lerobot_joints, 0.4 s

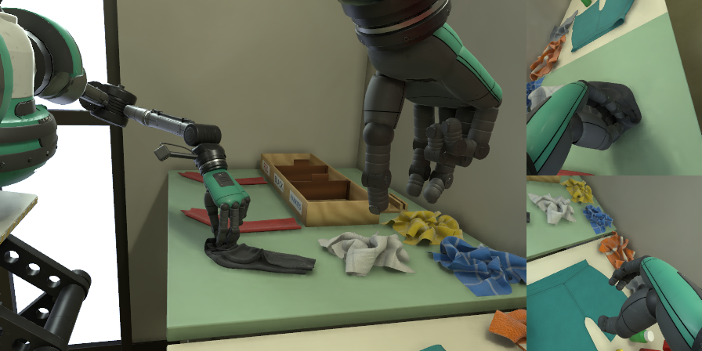R joints -4 103 23 101 112 -61 -12, 503 -380 278, -1 1 -100, 89 45 0, 49, tips 15 15 125, 23 79 126, 6 79 126, -10 40 66, -22 39 59. L joints 54 62 -65 121 73 -49 -13, 413 109 26, 0 -2 -100, -42 91 -1, 0, tips 17 -42 122, 24 -56 125, 7 -55 124, -10 -43 56, -22 -42 51. Torso joints 220. Base. Camera 312 -685 377, 22 94 -26, 98 -21 4
{"right_j1.pos": -3.7, "right_j2.pos": 103.2, "right_j3.pos": 22.7, "right_j4.pos": 101.0, "right_j5.pos": 112.4, "right_j6.pos": -60.9, "right_j7.pos": -12.0, "right_grip.pos": 51, "right_thumb_x.pos": 15.1, "right_thumb_y.pos": 14.8, "right_thumb_z.pos": 124.7, "right_index_x.pos": 23.3, "right_index_y.pos": 78.9, "right_index_z.pos": 125.5, "right_middle_x.pos": 6.2, "right_middle_y.pos": 79.3, "right_middle_z.pos": 125.5, "right_ring_x.pos": -10.1, "right_ring_y.pos": 40.4, "right_ring_z.pos": 65.8, "right_little_x.pos": -21.7, "right_little_y.pos": 38.9, "right_little_z.pos": 59.4, "left_j1.pos": 53.8, "left_j2.pos": 62.3, "left_j3.pos": -65.2, "left_j4.pos": 121.5, "left_j5.pos": 73.4, "left_j6.pos": -49.5, "left_j7.pos": -13.3, "left_grip.pos": 0, "left_thumb_x.pos": 17.1, "left_thumb_y.pos": -42.5, "left_thumb_z.pos": 122.3, "left_index_x.pos": 24.4, "left_index_y.pos": -56.3, "left_index_z.pos": 124.9, "left_middle_x.pos": 7.0, "left_middle_y.pos": -54.8, "left_middle_z.pos": 124.1, "left_ring_x.pos": -10.0, "left_ring_y.pos": -43.3, "left_ring_z.pos": 55.8, "left_little_x.pos": -21.8, "left_little_y.pos": -41.7, "left_little_z.pos": 50.7, "t1.pos": 219.6, "forward.pos": 0.0, "left.pos": 0.0, "turn_left.pos": 0.0}

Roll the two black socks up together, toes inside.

{"right_j1.pos": -3.8, "right_j2.pos": 103.3, "right_j3.pos": 22.7, "right_j4.pos": 100.9, "right_j5.pos": 112.5, "right_j6.pos": -60.8, "right_j7.pos": -12.1, "right_grip.pos": 51, "right_thumb_x.pos": 15.3, "right_thumb_y.pos": 14.5, "right_thumb_z.pos": 124.7, "right_index_x.pos": 23.3, "right_index_y.pos": 78.9, "right_index_z.pos": 125.5, "right_middle_x.pos": 6.2, "right_middle_y.pos": 78.9, "right_middle_z.pos": 125.5, "right_ring_x.pos": -10.2, "right_ring_y.pos": 40.5, "right_ring_z.pos": 65.5, "right_little_x.pos": -21.3, "right_little_y.pos": 38.3, "right_little_z.pos": 58.7, "left_j1.pos": 60.2, "left_j2.pos": 55.1, "left_j3.pos": -66.7, "left_j4.pos": 119.5, "left_j5.pos": 69.9, "left_j6.pos": -64.4, "left_j7.pos": -6.5, "left_grip.pos": 0, "left_thumb_x.pos": 18.1, "left_thumb_y.pos": -64.3, "left_thumb_z.pos": 112.2, "left_index_x.pos": 21.3, "left_index_y.pos": -43.4, "left_index_z.pos": 119.7, "left_middle_x.pos": 5.6, "left_middle_y.pos": -44.2, "left_middle_z.pos": 118.6, "left_ring_x.pos": -10.1, "left_ring_y.pos": -43.5, "left_ring_z.pos": 55.6, "left_little_x.pos": -21.5, "left_little_y.pos": -41.7, "left_little_z.pos": 50.7, "t1.pos": 219.6, "forward.pos": 0.2, "left.pos": 0.0, "turn_left.pos": 0.0}
